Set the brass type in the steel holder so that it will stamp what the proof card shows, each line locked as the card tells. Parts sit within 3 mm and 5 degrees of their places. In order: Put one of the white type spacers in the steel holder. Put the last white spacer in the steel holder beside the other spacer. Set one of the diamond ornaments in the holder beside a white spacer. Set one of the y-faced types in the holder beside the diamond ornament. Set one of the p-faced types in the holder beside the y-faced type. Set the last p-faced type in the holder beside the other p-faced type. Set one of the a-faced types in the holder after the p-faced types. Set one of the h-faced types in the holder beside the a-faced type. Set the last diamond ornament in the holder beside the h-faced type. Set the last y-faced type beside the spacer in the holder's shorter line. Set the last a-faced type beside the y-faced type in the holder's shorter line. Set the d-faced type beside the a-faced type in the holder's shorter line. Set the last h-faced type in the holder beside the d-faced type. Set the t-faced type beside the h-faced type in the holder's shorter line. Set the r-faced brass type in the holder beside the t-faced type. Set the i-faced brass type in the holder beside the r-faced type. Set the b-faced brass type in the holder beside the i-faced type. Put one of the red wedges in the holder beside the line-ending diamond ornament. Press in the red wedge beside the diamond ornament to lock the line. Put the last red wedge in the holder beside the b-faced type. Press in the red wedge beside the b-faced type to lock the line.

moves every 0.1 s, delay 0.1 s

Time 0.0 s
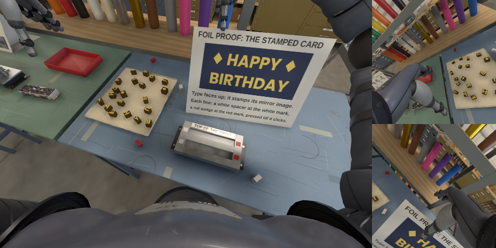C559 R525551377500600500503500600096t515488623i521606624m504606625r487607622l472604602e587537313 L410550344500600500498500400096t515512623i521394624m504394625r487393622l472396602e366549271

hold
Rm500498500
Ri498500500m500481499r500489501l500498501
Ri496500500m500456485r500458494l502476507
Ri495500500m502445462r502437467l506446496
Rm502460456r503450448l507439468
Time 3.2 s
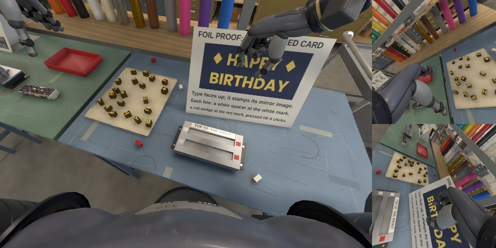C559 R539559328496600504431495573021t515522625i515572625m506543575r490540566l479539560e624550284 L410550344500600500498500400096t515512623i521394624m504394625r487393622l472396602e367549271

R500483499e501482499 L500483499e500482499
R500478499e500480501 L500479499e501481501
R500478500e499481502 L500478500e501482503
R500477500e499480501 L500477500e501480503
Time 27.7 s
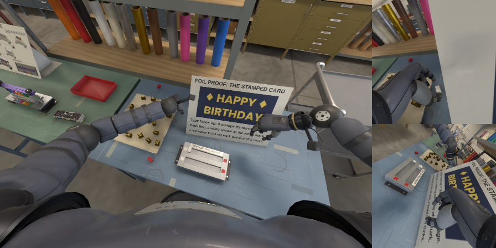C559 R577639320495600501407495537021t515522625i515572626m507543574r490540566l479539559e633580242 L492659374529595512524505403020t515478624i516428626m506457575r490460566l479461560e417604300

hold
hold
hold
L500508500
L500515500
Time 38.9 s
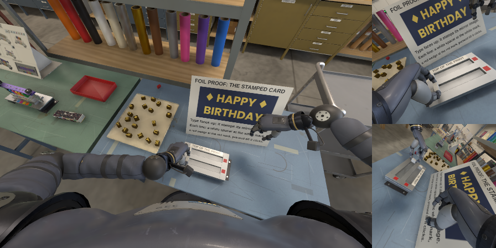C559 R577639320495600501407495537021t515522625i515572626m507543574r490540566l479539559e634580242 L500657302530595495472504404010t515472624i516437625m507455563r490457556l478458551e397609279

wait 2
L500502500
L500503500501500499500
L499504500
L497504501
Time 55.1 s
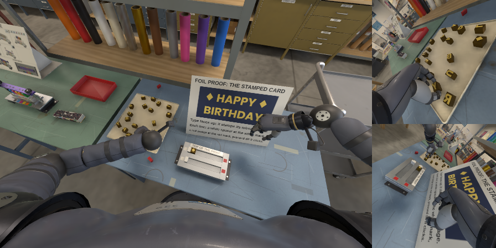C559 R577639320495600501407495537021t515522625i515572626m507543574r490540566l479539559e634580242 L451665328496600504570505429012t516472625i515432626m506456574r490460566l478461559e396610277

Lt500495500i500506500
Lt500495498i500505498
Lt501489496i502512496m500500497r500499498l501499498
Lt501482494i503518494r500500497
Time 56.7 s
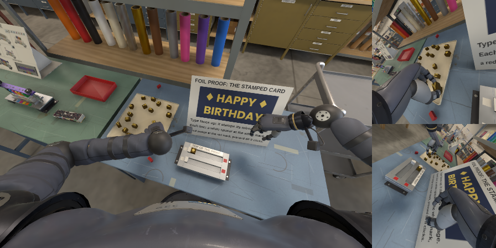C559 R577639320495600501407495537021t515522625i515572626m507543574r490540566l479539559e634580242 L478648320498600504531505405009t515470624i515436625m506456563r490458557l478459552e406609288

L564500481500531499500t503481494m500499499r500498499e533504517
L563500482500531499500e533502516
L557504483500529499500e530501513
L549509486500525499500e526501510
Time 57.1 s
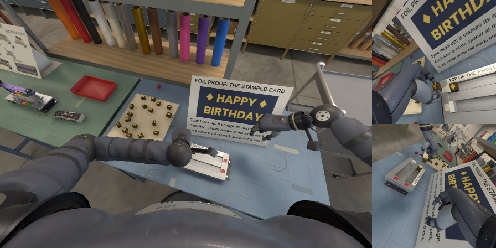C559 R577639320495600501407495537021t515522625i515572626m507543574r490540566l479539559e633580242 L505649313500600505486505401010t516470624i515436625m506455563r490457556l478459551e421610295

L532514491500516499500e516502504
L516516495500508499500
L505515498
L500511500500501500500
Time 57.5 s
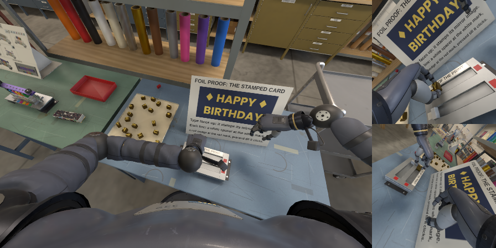C559 R577639320495600501407495537021t515522625i515572626m507543574r490540566l479539559e633580242 L514655310501600505471505405010t516470624i515436625m506455562r490457556l478459551e426611296

L499505500
hold
L500500500
hold
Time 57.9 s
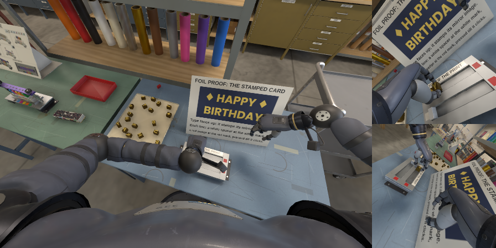C559 R577639320495600501407495537021t515522625i515572626m507543574r490540566l479539559e633580242 L514657310501600505470505405010t516470624i515436625m506455562r490457556l478459551e425612295

hold
L500501500
L499502499499501500500
L498503500
L496503501t501481494
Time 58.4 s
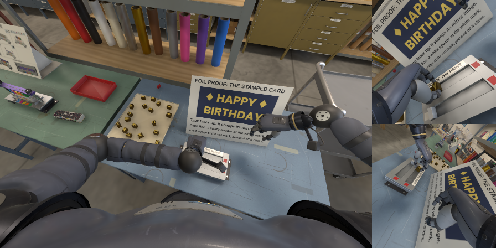C559 R577639320495600501407495537021t515522625i515572626m507543574r490540566l479539559e633580242 L514658310501600504469504405010t516470624i515436625m506455562r490457556l478459551e425612295

L497504501
L498504500
L498503500
L498501500
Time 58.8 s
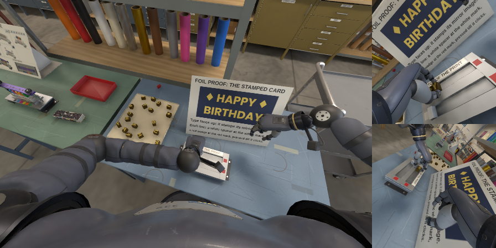C559 R577639320495600501407495537021t515522625i515572626m507543574r490540566l479539559e634580242 L513659310501600504469504405010t515470624i515436625m506455562r490457556l478459551e424612294

L499501500
L499502500
L499502500
hold
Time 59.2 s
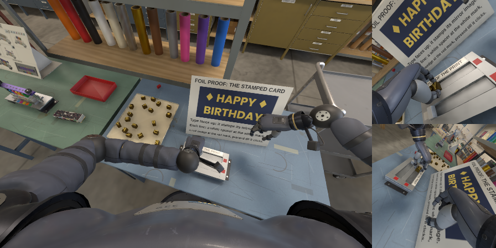C559 R577639320495600501407495537021t515522625i515572626m507543574r490540566l479539559e633580242 L512660310501600504469504405010t516470624i515435625m506455562r490457556l478459551e423612294

hold
L499501500t500491498i501509498
Lt500501500i500501500
Lt500502500i500499500
Lt500503500i500498500
Lt500504500i500497500
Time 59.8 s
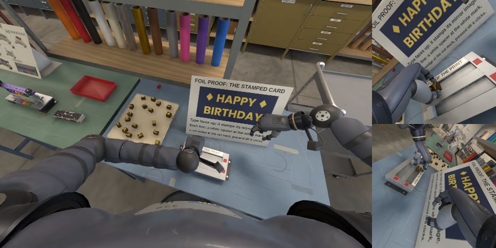C559 R577639320495600501407495537021t515522625i515572626m507543574r490540566l479539559e633580242 L512660310501600504469504405012t516471624i515433626m506455562r490457556l478459551e423612294

Lt499508500i500495499m500501503r500501502l500501502
Lt499509500m500501506r500500504l500501504
Lt499509501i500498500r500501504l500501503
Lm500500506r500503504l501501505
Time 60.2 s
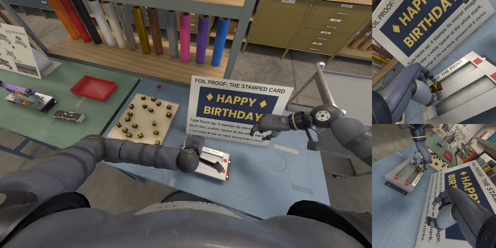C559 R577639320495600501407495537021t515522625i515572626m507543574r490540566l479539559e633580242 L512660311501600504469504405019t515477624i515428625m506456567r490457559l478460554e423612294

Lt499506500m500500506r500503504
L500495499t499505500m500500502r500502504l501501504
L500484499m500500502r500500502l500500502e500495506
L499476501t500499500m500500502r500500502l500500501e500492509
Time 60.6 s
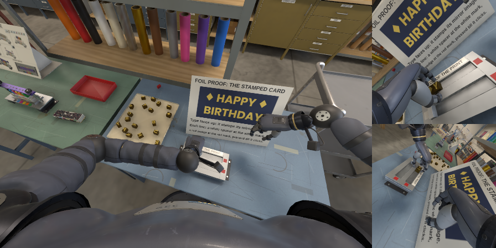C559 R577639320495600501407495537021t515522625i515572626m507543574r490540566l479539559e633580242 L512658310501600504469504405025t515482624i515428626m506456572r490461564l479461559e423611295

L497475501t500496500e498492508
L486481505r500500502e487491504
L470489510r500499501e468486500
L454495516500501500500t500499500e450480494
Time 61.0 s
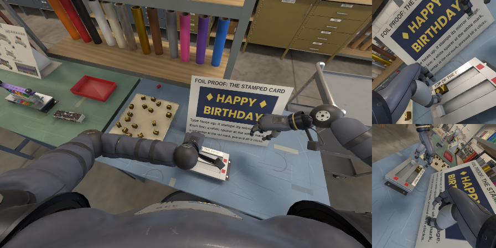C559 R577639320495600501407495537021t515522625i515572626m507543574r490540566l479539559e633580242 L508649312501600504469504405022t515479624i515428626m507456574r490460566l479461559e416607297

L442498520e438473487
L436500522500501499500e433467480
L434500523500502499500e436463473
L434500522e442460469
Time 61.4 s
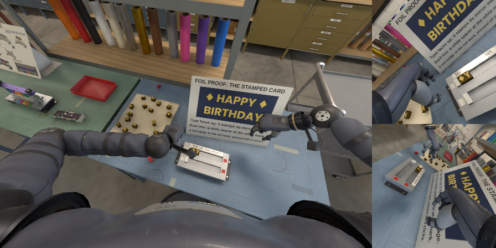C559 R577639320495600501407495537021t515522625i515572626m507543574r490540566l479539559e634580242 L483649320502600504468505405021t515479624i515428626m507456574r490460566l479461559e390593289

L435500523500501500500e450459467
L435500522500501500500e460461466
L434500523500501500500e466462466
L434500523500501500500
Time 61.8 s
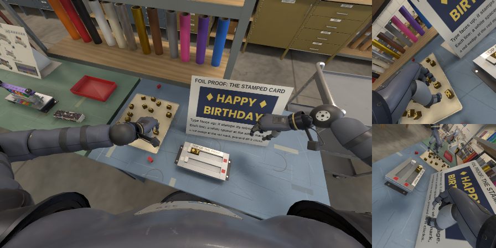C559 R577639320495600501407495537021t515522625i515572626m507543574r490540566l479539559e634580242 L455648330502600504466505406021t515479624i515428626m507456574r490460566l479461559e372576274

L434500523500501500500
L438502522500501500500
L442506520500501500500
L455512515
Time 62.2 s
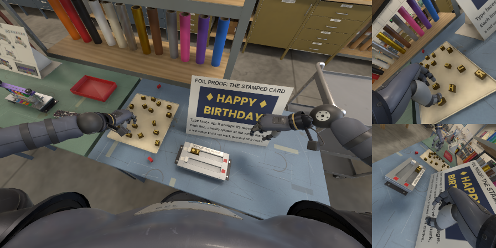C559 R577639320495600501407495537021t515522625i515572626m507543574r490540566l479539559e634580242 L428649339502600504464504407021t515479624i515428626m507456574r490460566l479461559e365566264

L472517509500501500500
L488517504
L497514502
L500509500
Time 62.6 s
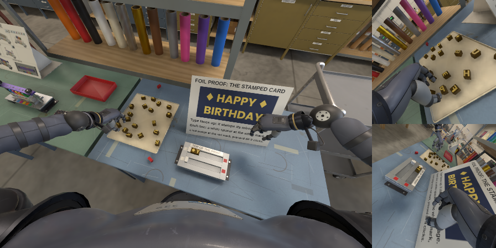C559 R577639320495600501407495537021t515522625i515572626m507543574r490540566l479539559e634580242 L417655343502600504463504407021t515479624i515428626m507456574r490460566l479461559e365566264

hold
hold
L500500500
hold
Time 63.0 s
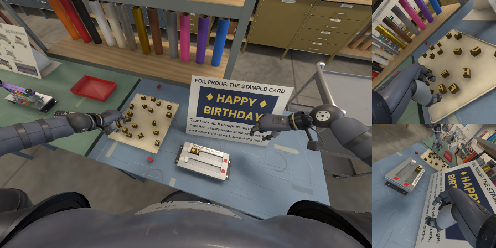C559 R577639320495600501407495537021t515522625i515572626m507543574r490540566l479539559e634580242 L417657343502600504463504407021t515479624i515428626m507456574r490460566l479461559e366567265

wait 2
L501507499501500500500
L502515499
L501518499
L501516500
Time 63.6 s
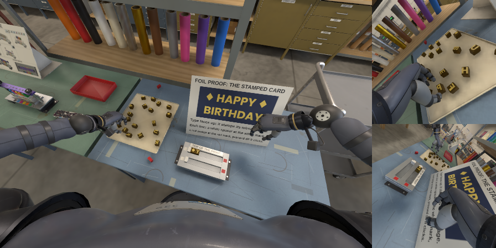C559 R577639320495600501407495537021t515522625i515572626m507543574r490540566l479539559e634580242 L417661343502600505463505407021t515479624i515428626m507456574r490460566l479461559e367570266

L500510500
hold
L500500500
hold
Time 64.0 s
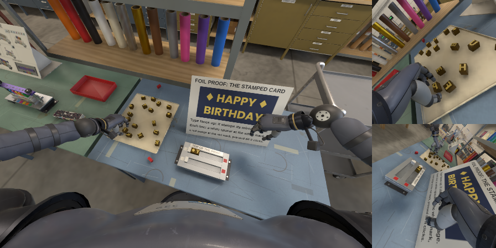C559 R577639320495600501407495537021t515522625i515572626m507543574r490540566l479539559e634580242 L417665343502600505463505407021t515479624i515428626m507456574r490460566l479461559e367572266

Lt500496500i500505500
hold
Lt500496500i500506500
Lt500496500i500506500
Lt500496500i500506500
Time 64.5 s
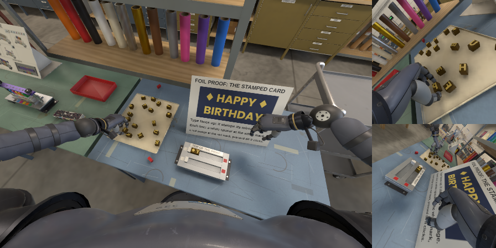C559 R577639320495600501407495537021t515522625i515572626m507543574r490540566l479539559e634580242 L417665343502600505463505407015t515475624i515434626m507456574r490460566l479461559e367572266

Lt500496500i501506500
Lt500497499i501505498
Lt501490497i502512496m500500498r500500498l500500498
Lt502483495i503517494m500500497r500500497l501500497
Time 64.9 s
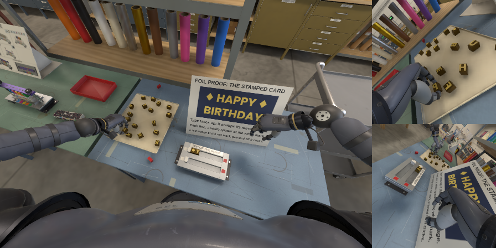C559 R577639320495600501407495537021t515522625i515572626m507543574r490540566l479539559e634580242 L417665343502600505463505407012t515473624i516437626m507456574r490460566l479461559e367572266

Lt502481494i503517494m500500497r500500497
L500497500i503518494m500500497r500500497l501499497
L500485500m500500497r500500497
L500471500t502482495m500500497r500500497l500500498
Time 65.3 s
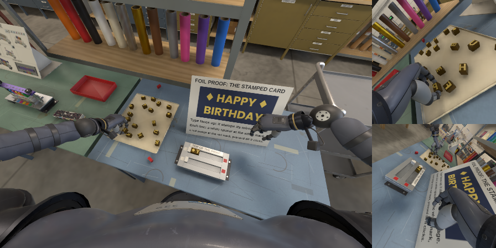C559 R577639320495600501407495537021t515522625i515572626m507543574r490540566l479539559e634580242 L417664342502600505463505407010t515472624i517438625m507456570r490460562l479460555e367571265

L502464499m500500497r500500497l500500498
L505467498
L517477494m500500497r500499497l500499498e498492498
L531487490500499500500e502500506
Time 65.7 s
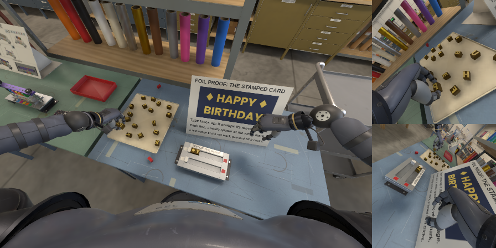C559 R577639320495600501407495537021t515522625i515572626m507543574r490540566l479539559e634580242 L419650342502600505463505407010t515472624i517438626m507456567r490460559l479460553e365565263

L547495485m500500497l500499498
L557499481500499500500t503482495r499499499
L562500479500499500500
L563499479500498500500
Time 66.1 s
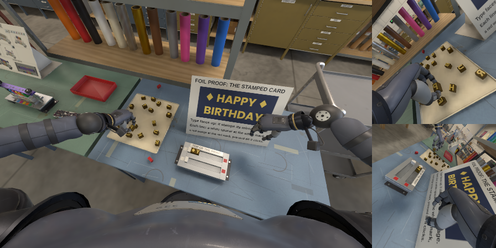C559 R577639320495600501407495537021t515522625i515572626m507543574r490540566l479539559e634580242 L437649336502600505464505407010t515472624i517438626m507456564r490459557l478459551e367569267

L563499479m500499499r500498499e526532532
L563500479500499500500e533535534
L563500479500499500500e540537534
L563500478500499500500e547538533
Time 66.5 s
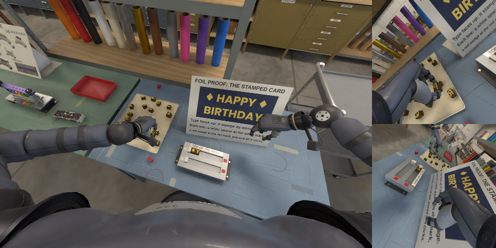C559 R577639320495600501407495537021t515522625i515572626m507543574r490540566l479539559e634580242 L467648326502600505467505406011t516472624i517438626m507455563r490457556l478459551e383588284

L562499478500499500500e553537529
L562500478500499500500e559535525
L562500479500499500500e564532521
L561501479500499500500e566528516
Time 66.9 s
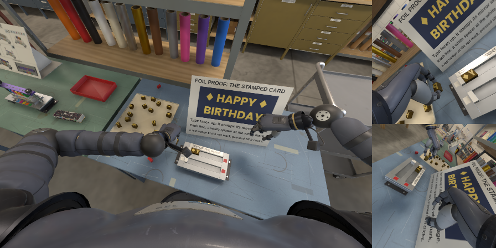C559 R577639320495600501407495537021t515522625i515572626m507543574r490540566l479539559e634580242 L494648317502600505468506405011t516472624i517438626m507455563r490457556l478459551e407603295

L556504481500499500500e562524508
L547508484500499500500e553518502
L531513488
L515515494
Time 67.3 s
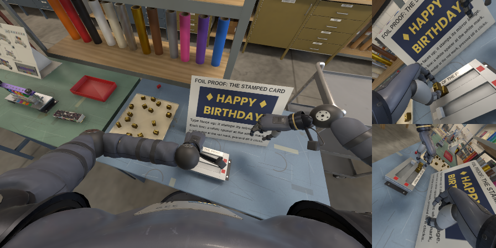C559 R577639320495600501407495537021t515522625i515572626m507543574r490540566l479539559e633580242 L516651310502600505470505405011t516472624i517438626m507455563r490457556l478459551e429611297

L504514498
L500510500
L499505500
hold
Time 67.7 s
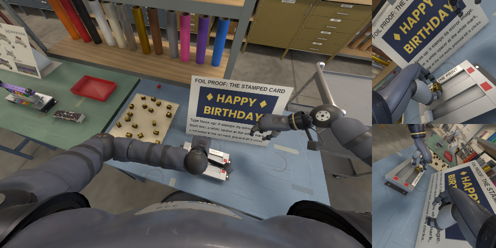C559 R577639320495600501407495537021t515522625i515572626m507543574r490540566l479539559e634580242 L519656309502600505470505405011t516472624i517438626m507455563r490457556l478459551e430613296

hold
hold
hold
L499501501500498500500
L499502502500497500500
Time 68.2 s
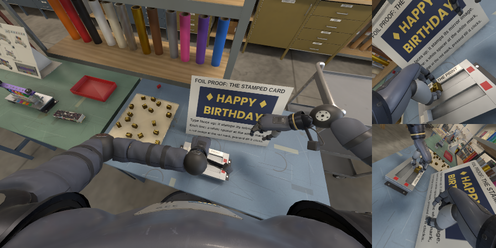C559 R577639320495600501407495537021t515522625i515572626m507543574r490540566l479539559e634580242 L518657309502600505470505405011t516472624i517438626m507455563r490457556l478459551e430613295

L498503501
L497504501500499500500
L496505501t503482495
L497504500
